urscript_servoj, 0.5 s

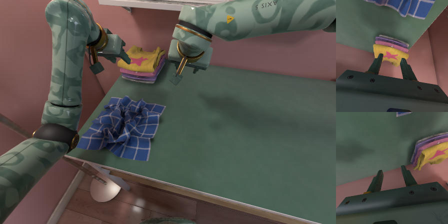R joints 125 19 -112 101 -132 84 -102, 597 -65 176, 59 -5 -81, 22 97 10, 50. L joints 62 10 -15 98 76 -136 64, 645 173 177, 56 -18 -81, 22 97 -7, 48. Torso joints 251. Base. Head 0 52. Camera 179 0 458, 62 0 -78, 0 -100 0
servoj([2.1791, 0.3272, -1.9502, 1.7634, -2.3091, 1.4612, -1.7798]) # right
rq_move(140) # right
servoj([1.0817, 0.1696, -0.2642, 1.7036, 1.3200, -2.3773, 1.1109]) # left
rq_move(143) # left
set_torso([0.251])
set_base([0.000, 0.000, 0.0000])
set_head([-0.0010, 0.9012])

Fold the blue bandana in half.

servoj([2.1333, 0.2603, -1.9027, 1.6631, -2.2422, 1.5475, -1.6356]) # right
rq_move(147) # right
servoj([1.1110, 0.2215, -0.2948, 1.6606, 1.4909, -2.4915, 0.9534]) # left
rq_move(150) # left
set_base([0.000, 0.000, 0.0002])
